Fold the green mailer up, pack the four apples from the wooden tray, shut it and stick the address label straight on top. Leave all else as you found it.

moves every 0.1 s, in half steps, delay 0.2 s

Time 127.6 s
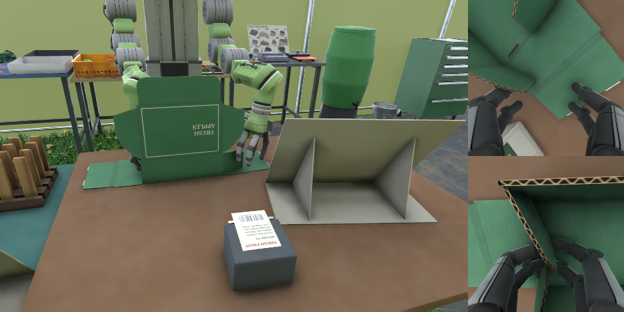C526 R437614461500600499597500526000t518500642i518515642m482506642r482490643e410547533 L518610474491599488554515583081t519548647i518451647m482452647r482547647e501549555

L440508513506554472500i500502500
L432502499504556484500
L433500485501554494500
L444500477500550498500
L451502472500538500500i500498500
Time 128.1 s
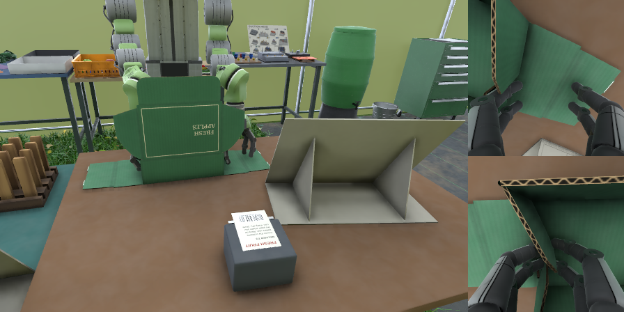C526 R437614461500600499597500526000t518500642i518515642m482506642r482490643e410547533 L502610476506599489588500547078t519548647i518454647m482453647r482547647e491554560

L456502468500526500500
L462500463500520500500m500499500
L471498458500520500500
L481498457500518500500
L489496462500514500500
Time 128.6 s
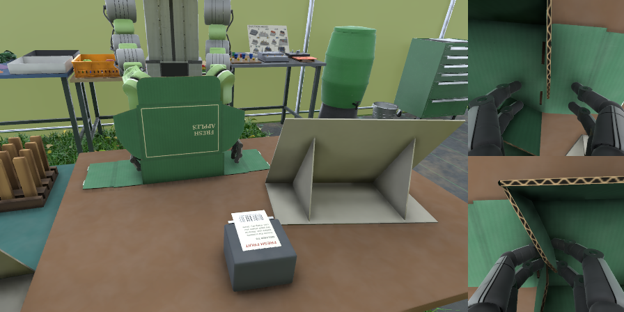C526 R437614461500600499597500526000t518500642i518515642m482506642r482490643e410547533 L492610467503599488597500525079t519548647i518453647m482453647r482547647e487551552

L495498475
hold
Lm500498500
L500500500
L503500504500498500500t500497500i500503500m500502500r500498500
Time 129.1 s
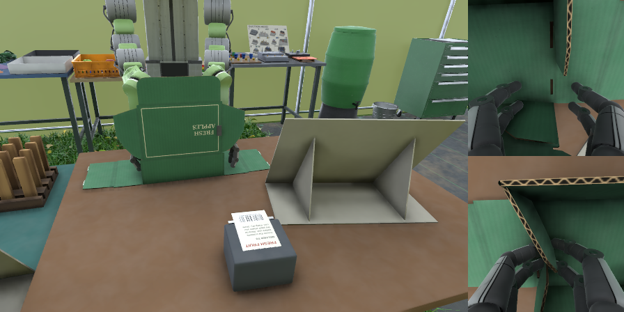C526 R437614461500600499597500526000t518500642i518515642m482506642r482490643e410547533 L491610463503599488598500521079t519548647i518453647m482453647r482547647e487548547

L525502529500486500500t500492494i500508493m500508493r500493494
L549504557500472500500t500489489i500512488m500512489r500489489
L569504557500464500500t500489487i500513485m500513485r500488485
L577500542502464500500t500489489i500511489m500511489r500489488
L577494532505474505500t500492498i500502501m500502501r500498501
